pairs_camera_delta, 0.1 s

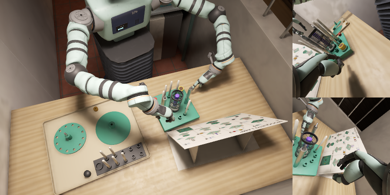R 70 85 837, 0 47 88, 98 17 -10, 22, tips 13 22 104, 20 57 105, 6 57 105. L 295 -65 1107, 0 46 89, 77 -57 29, 0, tips 28 -65 79, 24 -93 102, 5 -34 54. Base. Camera 1000, -1 -46 -89

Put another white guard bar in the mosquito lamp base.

R: position x=-41 y=+31 z=-8 rotation rx=+0.0 ry=+3.2 rz=+6.2 grip=+1 thumb thumb_x=+0 thumb_y=+0 thumb_z=+0 index index_x=+0 index_y=+0 index_z=+0 middle middle_x=+0 middle_y=+0 middle_z=+0 | L: position x=+0 y=+0 z=+0 thumb thumb_x=+0 thumb_y=+0 thumb_z=+0 index index_x=+0 index_y=+1 index_z=+0 middle middle_x=+0 middle_y=-1 middle_z=+0 | base forward=+0 left=+0 turn_left=+0.0
